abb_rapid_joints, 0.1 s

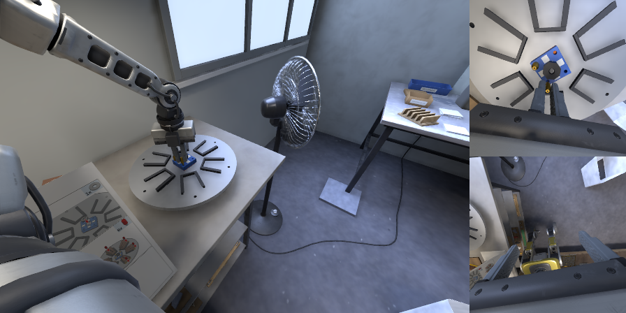R joints 149 32 -117 94 -42 97 -127, 375 -149 1286, 0 0 -100, 0 -100 0, 110. L joints -37 134 3 103 -55 47 50, 407 391 984, 0 0 -100, 58 -82 0, 10. Torso joints 470. Base. Head 28 41. Camera 115 40 1352, 67 36 -65, 47 -88 0
T_ROB_R: MoveAbsJ [149.0,32.3,-116.9,93.7,-42.2,97.4,-127.4], vmax, fine, tool0;
T_ROB_R: g_MoveTo 110.0;
T_ROB_L: MoveAbsJ [-36.7,134.5,3.0,102.8,-54.8,47.3,50.4], vmax, fine, tool0;
T_ROB_L: g_MoveTo 10.4;
Set_torso [469.7];
Set_base [0.0,0.0,0.0];
Set_head [28.1,40.6];

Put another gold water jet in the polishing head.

T_ROB_L: MoveAbsJ [-38.1,134.5,3.1,102.7,-55.1,46.1,50.6], vmax, fine, tool0;
T_ROB_L: g_MoveTo 0.0;
Set_base [0.0,-0.1,0.0];
Set_head [28.0,40.5];
